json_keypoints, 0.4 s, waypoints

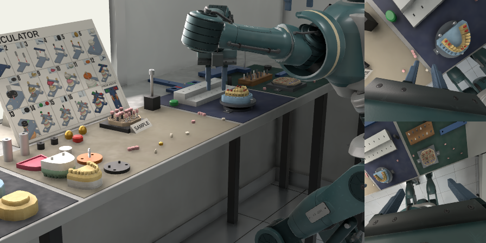R 325 -136 291, 0 0 -100, 0 -100 0, 110. L 329 255 93, 9 -10 -99, -70 -72 1, 32. Base. Camera -822 1534 553, 67 -67 -31, -70 -71 0
{"right": {"points": [325.4, -135.8, 410.7, 325.4, -70.6, 290.8, 325.2, -200.6, 290.6]}, "left": {"points": [318.0, 267.3, 211.7, 311.1, 236.3, 93.1, 347.4, 273.6, 92.6]}, "base": [0.0, 0.0, 0.000]}

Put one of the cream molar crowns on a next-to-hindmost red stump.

{"right": {"points": [325.3, -135.6, 410.8, 325.5, -70.5, 290.8, 325.2, -200.5, 290.8]}, "left": {"points": [300.2, 352.8, 201.1, 284.3, 318.5, 84.3, 333.1, 336.7, 83.9]}}
